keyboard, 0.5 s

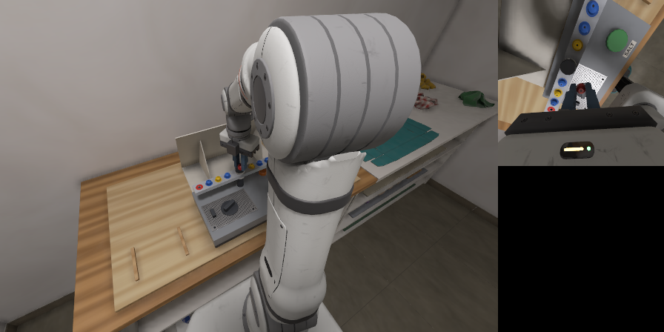R -28 451 479, 1 100 1, 86 0 -51, 17. Base. Camera 660, 0 69 73, 100 0 0

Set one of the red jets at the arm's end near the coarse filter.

> a107 f15 s27 j1 x8
